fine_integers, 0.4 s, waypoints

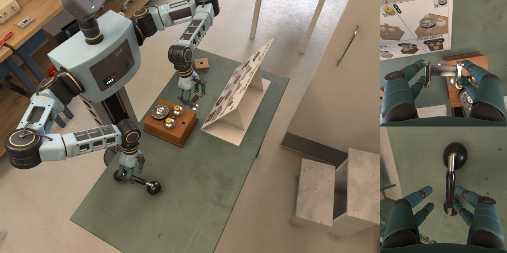R 406 -255 958, 10 -33 -94, -27 90 -34, 40, tips 19 -28 131, 19 28 131, -19 28 131, -19 -27 131. L 410 138 1037, 24 1 -97, 2 -100 0, 66, tips 19 41 131, 19 -42 131, -19 -41 131, -19 41 131. Base. Camera 877 -399 1953, -36 39 -85, 78 62 -5
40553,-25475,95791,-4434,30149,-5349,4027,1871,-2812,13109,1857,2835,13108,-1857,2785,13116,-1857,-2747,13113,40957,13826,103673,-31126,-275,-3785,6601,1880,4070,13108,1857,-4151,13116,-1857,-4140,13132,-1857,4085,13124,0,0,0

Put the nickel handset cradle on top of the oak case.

40540,-25588,95776,-4435,30150,-5320,4085,1876,-2806,13113,1857,2891,13104,-1857,2735,13074,-1857,-2741,13092,40647,5917,103220,-30891,-2738,-3808,5109,1879,2554,12948,1857,-1481,12710,-1857,-1418,12723,-1857,1462,12720,-6,5,0
